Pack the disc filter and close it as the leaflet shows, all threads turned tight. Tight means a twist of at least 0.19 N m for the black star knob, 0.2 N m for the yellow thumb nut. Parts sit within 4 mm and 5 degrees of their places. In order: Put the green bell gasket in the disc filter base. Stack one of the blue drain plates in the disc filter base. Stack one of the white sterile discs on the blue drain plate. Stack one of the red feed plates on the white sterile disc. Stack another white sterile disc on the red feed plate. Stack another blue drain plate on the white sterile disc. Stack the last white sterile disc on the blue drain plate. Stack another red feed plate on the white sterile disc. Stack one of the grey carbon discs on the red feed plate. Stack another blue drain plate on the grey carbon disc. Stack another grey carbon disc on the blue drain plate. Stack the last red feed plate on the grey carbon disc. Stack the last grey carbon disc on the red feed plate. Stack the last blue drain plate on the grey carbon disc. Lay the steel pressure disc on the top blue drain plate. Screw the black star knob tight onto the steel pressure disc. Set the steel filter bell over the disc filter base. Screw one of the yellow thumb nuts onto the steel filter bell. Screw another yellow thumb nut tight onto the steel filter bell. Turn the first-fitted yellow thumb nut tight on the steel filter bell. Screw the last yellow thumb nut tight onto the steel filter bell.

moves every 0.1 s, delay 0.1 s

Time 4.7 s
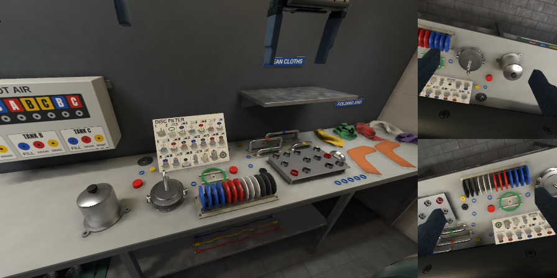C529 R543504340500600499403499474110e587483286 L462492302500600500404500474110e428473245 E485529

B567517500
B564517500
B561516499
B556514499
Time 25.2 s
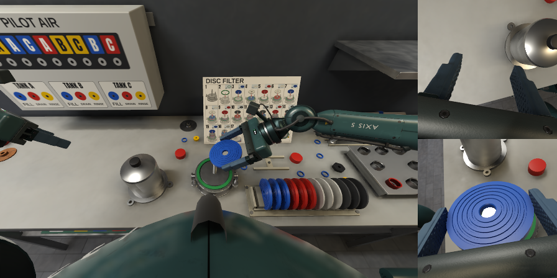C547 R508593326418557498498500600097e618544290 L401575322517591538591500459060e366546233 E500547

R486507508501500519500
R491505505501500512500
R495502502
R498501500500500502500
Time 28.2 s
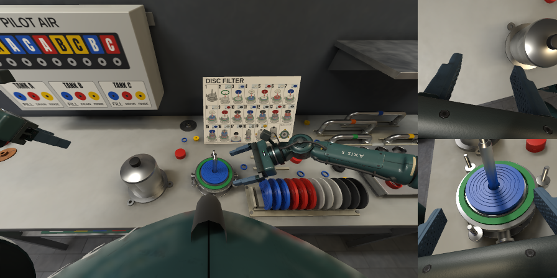C547 R522614326417555499498500600108e620561281 L401575322517591538591500459060e366546233 E500547

R553495485500500468500
R553495485500500467500
R553495486499501468500
R554495486499501468500e505482491
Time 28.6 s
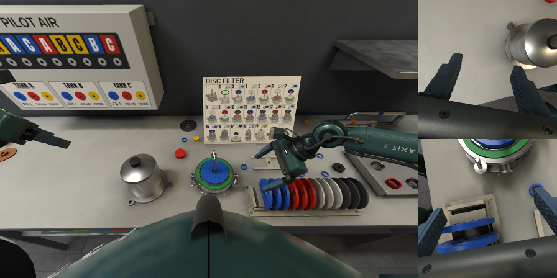C547 R544612320450586500498499600108e627545275 L401575322517591538591500459060e366546233 E500547

R554496486500500467500e503485494
R553495486500500467500
R554495485499500467500
R553495485499500468500
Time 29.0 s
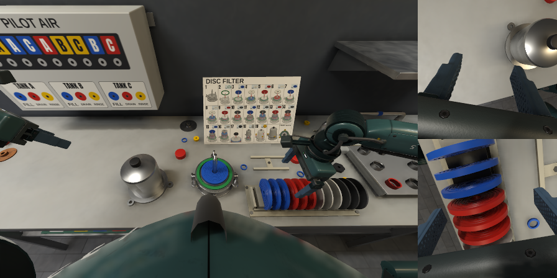C547 R567610314494600501499499600108e630540270 L401576322517591538591500459060e366546233 E500547

R550494487499500471500
R537496490499500478500
R524497493500500485500
R512499497500500492500
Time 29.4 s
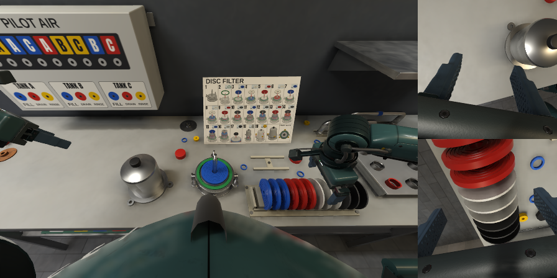C547 R585608309530595501499500600108e630539269 L401576322517591538591500459060e366546233 E500547

hold
hold
R500500500
R500501500
R500507500
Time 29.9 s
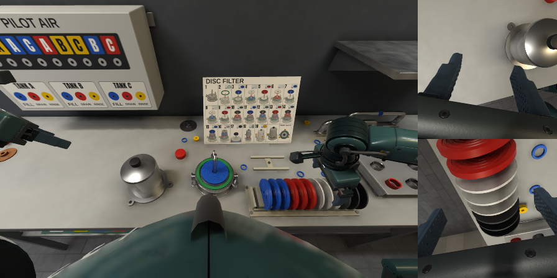C547 R587608309534594501499499600108e630539269 L401576322517591538591500459060e366546233 E500547

R499515501
R499527501e496503510
R498536502e494507513
R499537502
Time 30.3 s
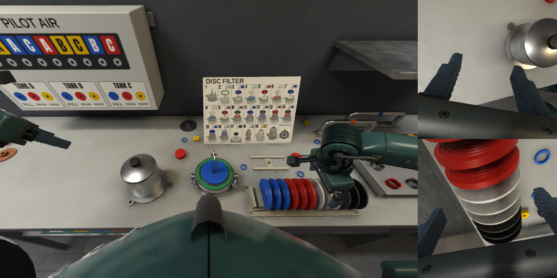C547 R587614309534594501499500600108e629540271 L401576322517591538591500459060e366546233 E500547

R499532501500499500500
R499522500
R499513500500500500460
R500506500500500500460 L500500500
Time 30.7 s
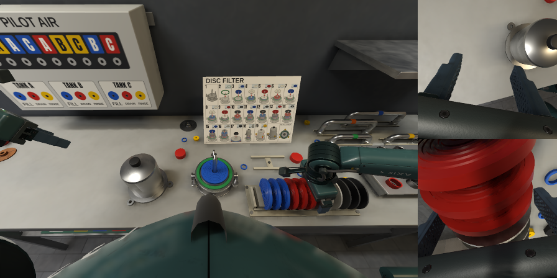C547 R586626310534594501498500600108e627544276 L401575322517591538591500459060e366546233 E500547

R500502500500500500460
R500500500500500500460
R500500500500500500490
R500500500500500500490
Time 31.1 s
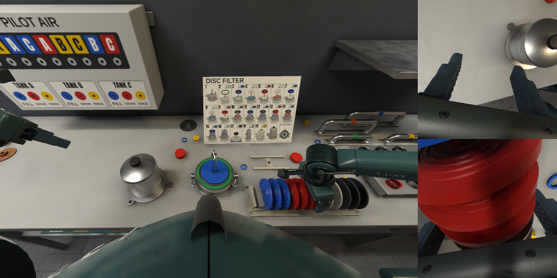C547 R586629310534594501498500600097e627544276 L401575322517591538591500459060e366546233 E500547

R500500500500500500490
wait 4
R500492500
R500481500
R500465500
R499453500
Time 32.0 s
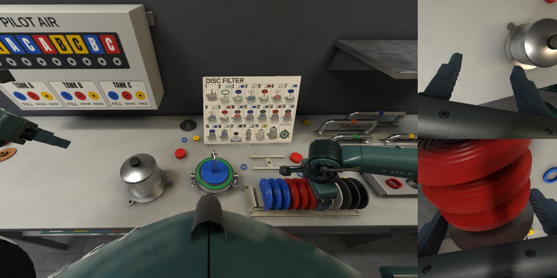C547 R586623310534594501498500600097e627543275 L401575322517591538591500459060e366546233 E500547

R495449501500500503500
R488451503500500507500
R474461506500500514500e500485497
R460474509499500521500
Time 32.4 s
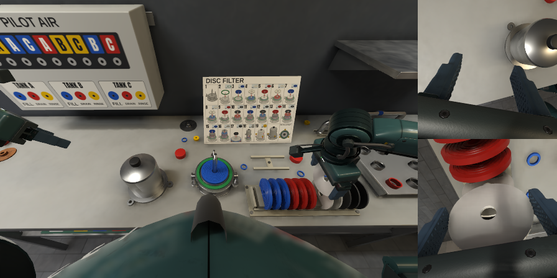C547 R582602311527596501498499600097e630538270 L401575322517591538591500459060e366546233 E500547

R450482512499500526500
R447486514500500528500
R445488514501500530500
R445490514500500530500
